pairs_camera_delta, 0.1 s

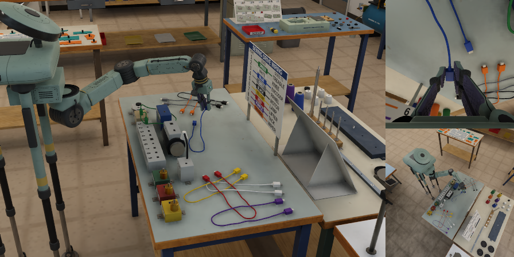R 65 -108 2161, 17 77 62, -83 -23 51, 18. Base. Camera 1060, 1 -87 -49

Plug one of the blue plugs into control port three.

position x=+0 y=-3 z=-2 rotation rx=+2.5 ry=+8.5 rz=+3.2 grip=-9 | base forward=+0 left=+0 turn_left=+0.0
